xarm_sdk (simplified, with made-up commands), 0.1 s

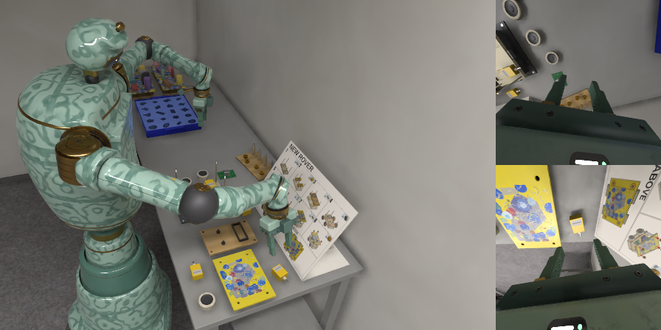R 587 -274 130, 13 -24 -96, 88 48 0, 56. L 372 362 225, 1 0 -100, 30 95 0, 45. Base. Camera 326 -1008 1008, 15 79 -59, 99 -14 6
right.set_servo_cartesian([587.4, -274.0, 130.1, 179.9, 15.6, 118.7])
right.set_gripper_position(432)
left.set_servo_cartesian([371.7, 361.8, 224.8, -179.9, 0.5, 162.7])
left.set_gripper_position(346)
base.move(0.0, 0.0, 0.0)

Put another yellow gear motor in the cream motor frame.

right.set_servo_cartesian([588.0, -274.9, 83.6, 179.5, 15.7, 119.0])
left.set_servo_cartesian([371.6, 371.0, 225.3, -179.9, 0.5, 164.7])
base.move(0.1, 0.0, 0.0)
